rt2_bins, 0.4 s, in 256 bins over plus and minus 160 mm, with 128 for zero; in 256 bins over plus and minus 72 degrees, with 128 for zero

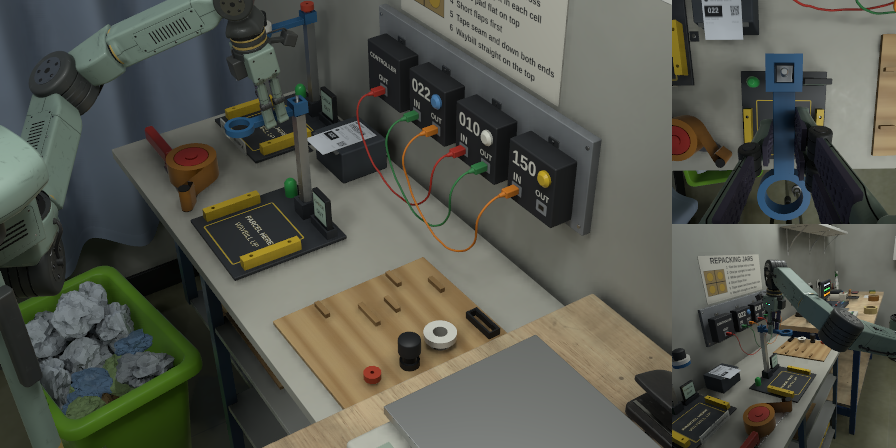R 740 -74 261, 16 -6 -99, -37 -93 0, 19. Camera -363 -1208 1165, 60 54 -60, 64 -77 -6

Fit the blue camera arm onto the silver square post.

0 128 128 125 128 127 128 229
